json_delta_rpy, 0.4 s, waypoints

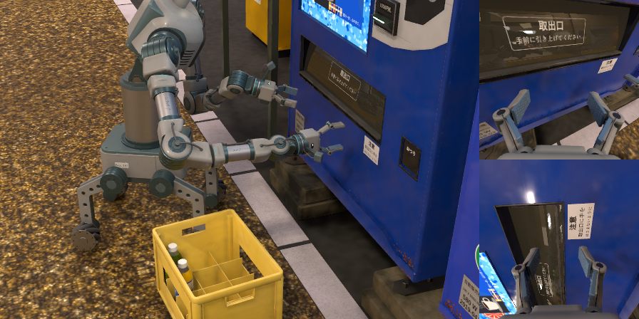R 722 -288 589, 89 46 1, 0 1 -100, 69. L 572 -43 607, 97 3 -25, 3 -100 0, 96. Base. Camera 648 -2217 1561, -11 87 -48, 99 12 -1

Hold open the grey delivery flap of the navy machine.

{"right": {"position": {"x": 67.0, "y": 26.2, "z": -1.6}, "rotation": {"roll": -0.1, "pitch": -0.1, "yaw": -0.2}, "grip": 0.25}, "left": {"position": {"x": 0.2, "y": -0.1, "z": -0.8}, "rotation": {"roll": 0.0, "pitch": 0.1, "yaw": 0.0}}}
